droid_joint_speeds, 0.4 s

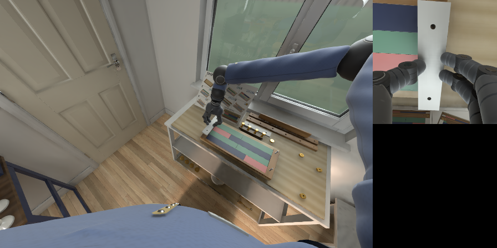R joints 98 21 -113 102 -68 2 104, 729 -23 849, 1 1 -100, 41 91 1, 21, tips 0 -26 177, 15 18 179, -15 18 179. Torso joints 702. Base. Camera 133 14 1514, 63 15 -76, 23 -97 0

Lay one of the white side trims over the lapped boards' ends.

[-0.04, -0.01, -0.01, -0.02, 0.02, -0.03, -0.01, 0.96, 0.000, 0.000, 0.000, 0.000, 0.000, 0.000, 0.000, 0.000, 0.000, 0.000, 0.000, 0.000, 0.000]
